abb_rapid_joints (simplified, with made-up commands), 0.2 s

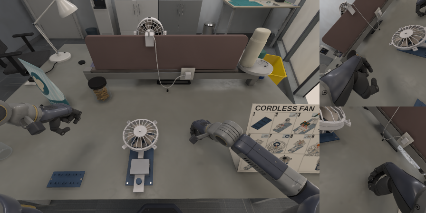R joints 71 49 -102 111 30 -63 30, 451 -176 22, 0 0 -100, 96 28 0, 2, tips 15 39 124, 24 60 126, 6 53 124, -10 40 62, -21 39 56. L joints 95 103 -99 113 107 -40 -14, 409 338 173, 1 0 -100, -90 43 0, 9, tips 18 -30 106, 18 -65 108, 7 -43 74, -10 -40 66, -21 -39 60. Torso joints 512. Base. Head 0 48. Camera 111 0 622, 67 0 -74, 0 -100 0
T_ROB_R: MoveAbsJ [71.3,48.7,-101.7,111.1,30.2,-62.6,29.6], v10, fine, tool0;
T_ROB_R: g_MoveTo 2.4;
T_ROB_R: Set_thumb [15.0,39.0,123.8];
T_ROB_R: Set_index [23.9,60.0,125.6];
T_ROB_R: Set_middle [6.0,52.9,124.4];
T_ROB_R: Set_ring [-9.9,39.9,62.3];
T_ROB_R: Set_little [-21.0,39.4,56.3];
T_ROB_L: MoveAbsJ [94.8,102.7,-99.2,112.9,107.1,-40.1,-14.5], v10, fine, tool0;
T_ROB_L: g_MoveTo 9.5;
T_ROB_L: Set_thumb [17.6,-29.5,106.3];
T_ROB_L: Set_index [17.5,-64.6,108.3];
T_ROB_L: Set_middle [6.5,-43.4,73.9];
T_ROB_L: Set_ring [-10.0,-40.1,65.9];
T_ROB_L: Set_little [-21.1,-39.4,59.8];
Set_torso [512.4];
Set_base [0.0,0.0,0.0];
Set_head [0.0,47.9];

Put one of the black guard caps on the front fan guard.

T_ROB_R: MoveAbsJ [65.2,50.3,-95.8,112.7,32.3,-68.1,31.6], v200, fine, tool0;
T_ROB_R: g_MoveTo 0.0;
T_ROB_R: Set_thumb [15.7,45.2,122.2];
T_ROB_R: Set_index [22.8,54.3,123.6];
T_ROB_R: Set_middle [5.9,50.7,123.4];
T_ROB_R: Set_ring [-9.9,39.9,59.6];
T_ROB_R: Set_little [-20.5,39.8,54.0];
T_ROB_L: MoveAbsJ [94.8,102.7,-99.2,112.8,107.1,-40.1,-14.5], v10, fine, tool0;
T_ROB_L: g_MoveTo 9.8;
T_ROB_L: Set_thumb [17.7,-29.9,106.7];
T_ROB_L: Set_index [17.5,-64.5,108.3];
T_ROB_L: Set_middle [6.5,-43.5,73.9];
T_ROB_L: Set_ring [-10.1,-40.6,65.4];
T_ROB_L: Set_little [-20.8,-39.4,60.0];
Set_head [-0.2,47.9];
